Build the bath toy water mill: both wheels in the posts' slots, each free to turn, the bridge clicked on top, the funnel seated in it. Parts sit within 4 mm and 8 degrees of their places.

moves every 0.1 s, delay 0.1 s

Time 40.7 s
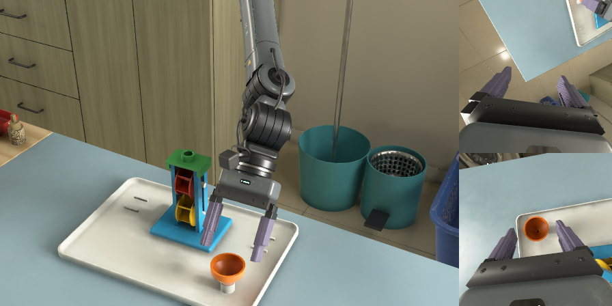C533 R499676446472576441410499543080e511594559 L590629429475597508457482589094e650599492

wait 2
R499504499
R498510497
R498515494
R497517494
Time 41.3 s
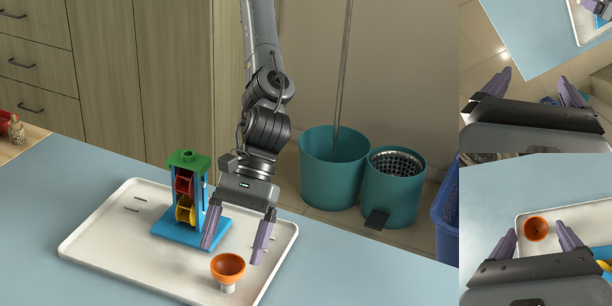C533 R499679446472576441410499543080e511594558 L590629429475597508457482589094e650599492

R498514495
R499509497e506503493
R499504498
hold
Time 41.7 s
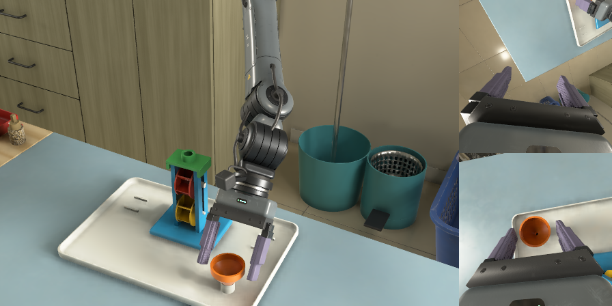C533 R498685444472576441410499543080e514596553 L590629429475597508457482589094e651599491

hold
R499500500500501500460
R500500500500500499460
R500500500500500499460
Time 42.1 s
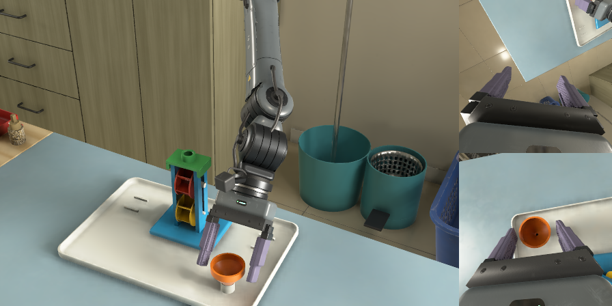C533 R498685444472576441410499543080e514596553 L590629429475597508457482589094e651599491

hold
R500500500500500500460
R501500500500500500460
R500500500500500501490
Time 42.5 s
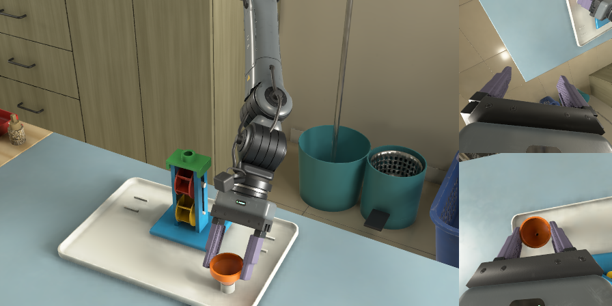C533 R498685444472576441410500543056e514596553 L590629429475597508457482589094e650599491

R500500500500500500490
R500500500500500500490
hold
hold
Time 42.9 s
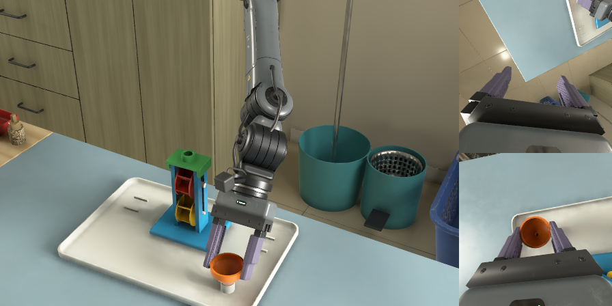C533 R498685444472576441410500543056e514596553 L590629429475597508457482589094e650599491

hold
hold
R500493500
R500484501
R498472504
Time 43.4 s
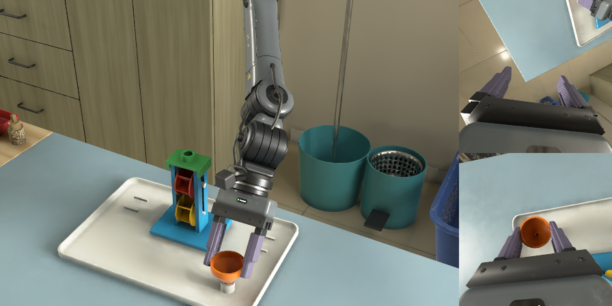C533 R498682444472576441410500543056e512595555 L590629429475597508457482589094e650599491

R496461508
R493455515e485491531
R491454520e485489534
R490455523e484486534
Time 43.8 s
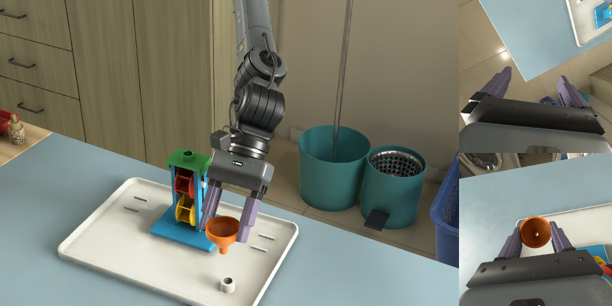C533 R495665448472576441410500543056e508593564 L590629429475596508458482589094e650599491

R489455524e483483533
R487457527e483481533
R486461531e483478534
R483471536500500501500e483474537
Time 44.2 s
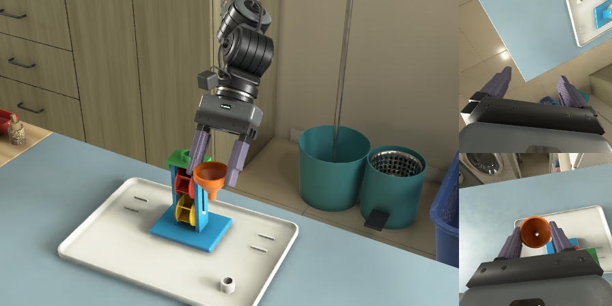C533 R490644462472576441410500543056e498583582 L590629429475596508457482589094e650599492

R481481541e483469537
R482492540e486469533
R485499534
R490502523
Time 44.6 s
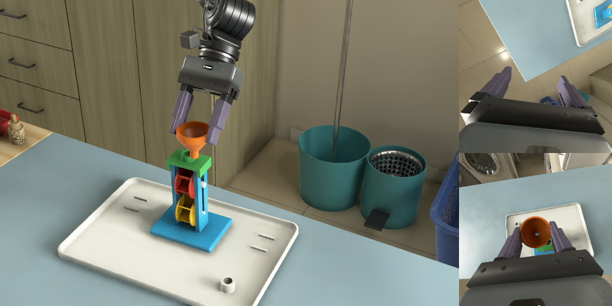C533 R482639479471576441410499543056e492570597 L589629429475596508458482589094e650599492

R494501514
R497500506
hold
hold
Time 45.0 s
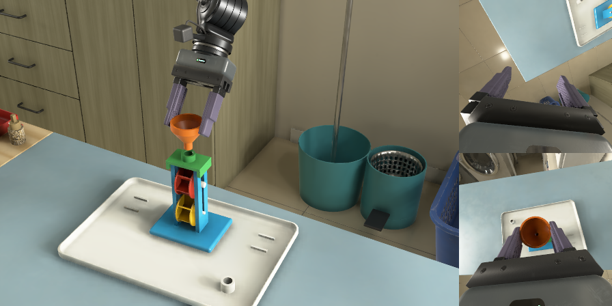C533 R480639482471575441410499543056e491566599 L590629429475597508457482589094e650599491

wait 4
R500503500
R500506500
R500507500
R500507500
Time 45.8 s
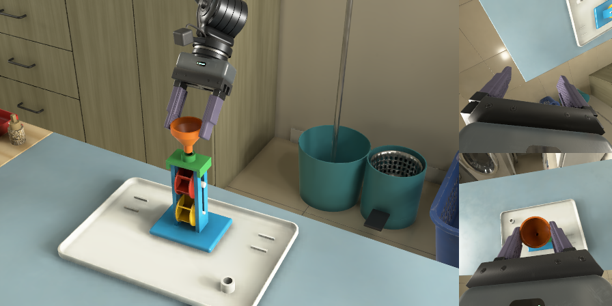C533 R480641482471576441410499543056e491567599 L590629429475597508457482589094e651599491

R499509500
R500510501
R501509500
R500507500
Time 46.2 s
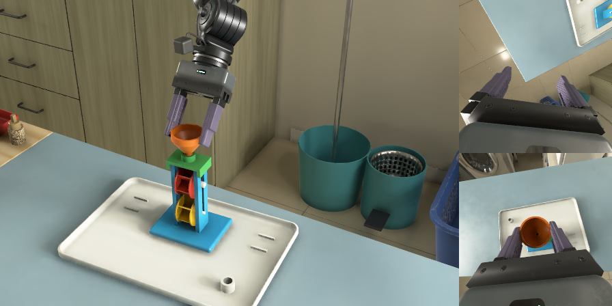C533 R480645482471576441410499543056e492569599 L590629429475597508457482589094e651599491

R500504500
R500503501501500500500
hold
hold
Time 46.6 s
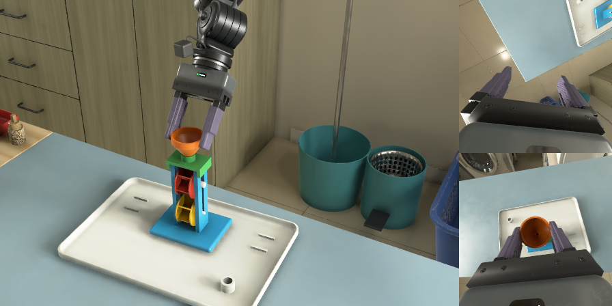C533 R480646482471576441410499543056e493569598 L590629429475597508457482589094e650599492

R500502501500500500528
hold
hold
hold
hold
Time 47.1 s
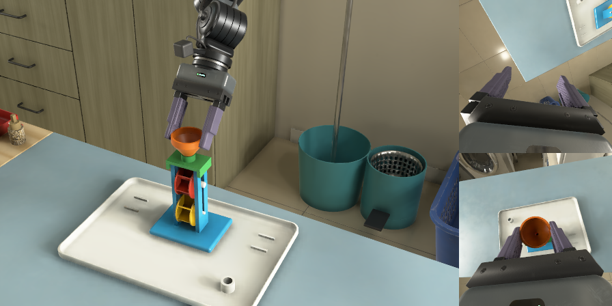C533 R480646482471576441410499543067e493569598 L590629429475597508457482589094e650599492

hold
hold
hold
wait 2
R502498504501500500510
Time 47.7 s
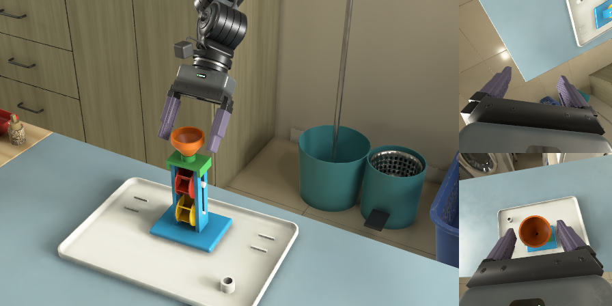C533 R480646482471576441410499543084e493570598 L590629429475597508457482589094e651599491

R505495510
R509489519501500500500
R512485528502500499500e495475521
R515482534502500499500
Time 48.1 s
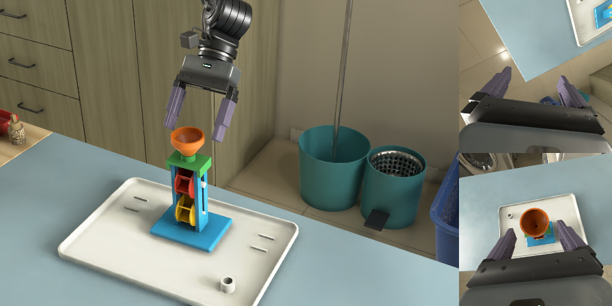C533 R483643488471577442410498543085e492566601 L590629429475596508457482589094e650599491

R516481535502500499500
R514483530
R511486524501500500500
R509491517501500500500
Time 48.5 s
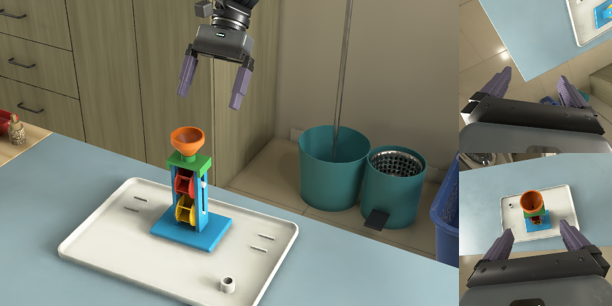C533 R490634504472579445410499543094e487548611 L590629429475596508458482589094e650599491

R505495510
R502498504
hold
hold
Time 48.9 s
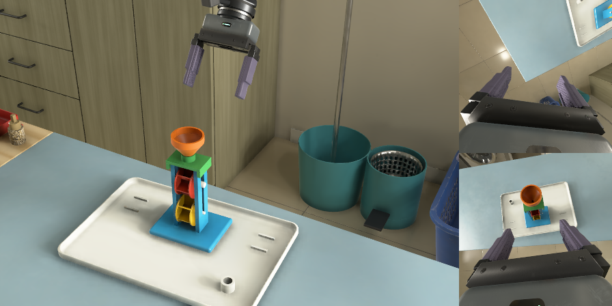C533 R492633506472579445410498543094e487545612 L590629429475596508457482589094e650599491

hold
hold
hold
hold
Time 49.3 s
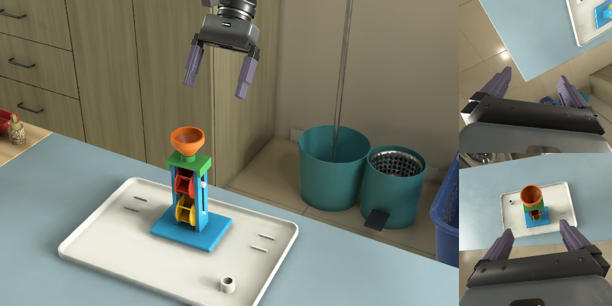C533 R492633506472579445410498543094e487545612 L590629429475597508457482589094e650599491

hold
hold
hold
hold
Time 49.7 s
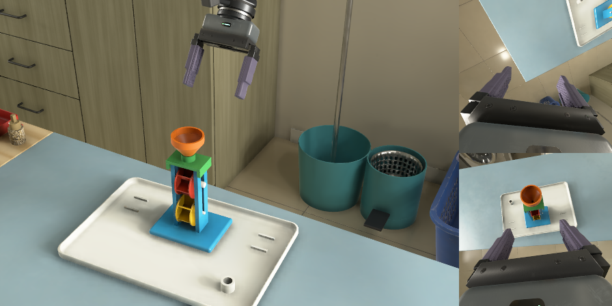C533 R492633506472579445410498543094e487545612 L590629429475597508457482589094e650599491

done
